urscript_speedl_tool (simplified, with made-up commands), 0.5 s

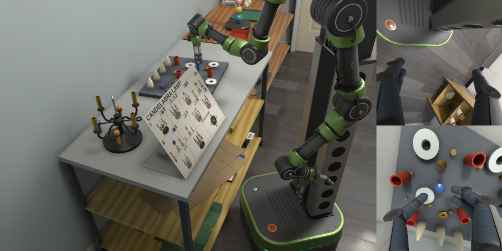R -19 921 1770, -1 100 0, 13 0 -99, 45, tips 0 -32 146, 12 31 147, -12 30 147. L 464 1199 1003, 38 92 7, 91 -39 17, 126, tips 0 75 145, 12 -74 147, -12 -74 147. Base. Camera 1810, -5 62 78, 100 7 0

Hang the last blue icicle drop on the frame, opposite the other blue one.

right: speedl(in_tool([-0.001, 0.001, 0.020, 0.00, 0.00, 0.00]), a=5)
right: rq_move(176)
right: set_thumb([0.000, 0.009, 0.001])
right: set_index([0.000, -0.010, 0.000])
right: set_middle([0.000, -0.011, 0.000])
left: speedl(in_tool([0.000, 0.000, 0.000, 0.00, 0.00, 0.00]), a=5)
left: rq_move(0)
left: set_thumb([0.000, 0.000, 0.000])
left: set_index([0.000, 0.000, 0.000])
left: set_middle([0.000, 0.000, 0.000])
set_base([0.000, 0.000, 0.000])
